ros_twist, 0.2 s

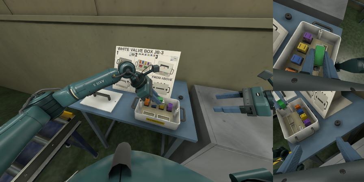R 330 -393 149, 55 53 -65, 70 -71 1, 79. L 398 -149 127, -16 -67 -73, -97 24 0, 19. Base. Head -7 41. Camera 113 -10 445, 75 -9 -66, -12 -99 0

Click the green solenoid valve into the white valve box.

right_twist: {linear: {x: 0.000, y: 0.000, z: 0.000}, angular: {x: 0.00, y: 0.00, z: 0.00}}
right_gripper: {position: 0.079}
left_twist: {linear: {x: -0.129, y: -0.125, z: -0.047}, angular: {x: 0.00, y: 0.00, z: -0.72}}
left_gripper: {position: 0.009}
cmd_vel: {linear: {x: 0.000, y: 0.000}, angular: {z: 0.00}}
head: {pan: 0.00, tilt: 0.00}
